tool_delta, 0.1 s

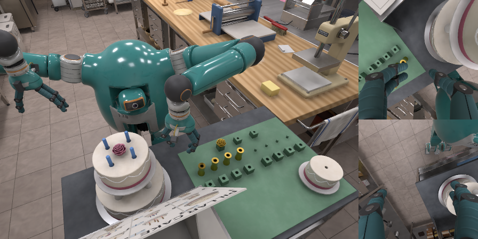R -490 489 558, 0 100 0, 100 0 8, 126, tips 0 -75 146, 12 74 147, -12 74 147. L -8 566 442, 1 100 1, -97 1 26, 42, tips 0 30 145, 12 -29 146, -12 -29 147. Base. Camera 786, -2 71 71, 100 2 0

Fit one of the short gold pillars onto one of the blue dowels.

R500500500 L485475542500500515501t500500500i500500500m500499500
